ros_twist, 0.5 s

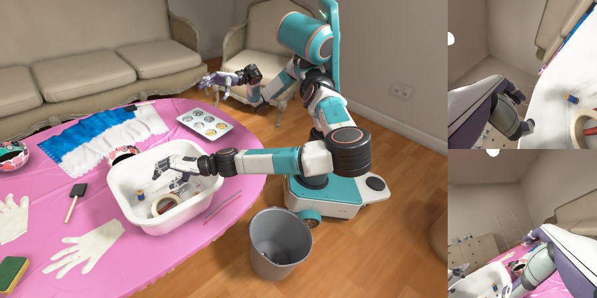R 560 100 760, 35 86 -37, 91 -21 36, 93, tips 15 -10 122, 21 103 119, 4 105 123, -13 105 119, -28 101 98. L 648 511 645, 59 30 -75, -81 26 -53, 42, tips 15 -19 122, 21 -76 123, 4 -76 123, -13 -76 120, -27 -76 107. Camera 416 1009 1237, 7 -75 -65, -99 -12 3

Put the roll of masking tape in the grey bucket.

right_twist: {linear: {x: -0.002, y: 0.000, z: 0.000}, angular: {x: 0.00, y: 0.00, z: 0.00}}
right_gripper: {position: 0.093}
right_thumb: {thumb_x: 0.000, thumb_y: 0.000, thumb_z: 0.000}
right_index: {index_x: 0.000, index_y: 0.000, index_z: 0.000}
right_middle: {middle_x: 0.000, middle_y: 0.000, middle_z: 0.000}
right_ring: {ring_x: 0.000, ring_y: 0.000, ring_z: 0.000}
right_little: {little_x: 0.000, little_y: 0.000, little_z: 0.000}
left_twist: {linear: {x: 0.049, y: -0.016, z: -0.042}, angular: {x: 0.03, y: 0.26, z: -0.13}}
left_gripper: {position: 0.042}
left_thumb: {thumb_x: 0.000, thumb_y: 0.000, thumb_z: 0.000}
left_index: {index_x: 0.000, index_y: 0.000, index_z: 0.000}
left_middle: {middle_x: 0.000, middle_y: 0.000, middle_z: 0.000}
left_ring: {ring_x: 0.000, ring_y: 0.000, ring_z: 0.000}
left_little: {little_x: 0.000, little_y: 0.000, little_z: 0.000}
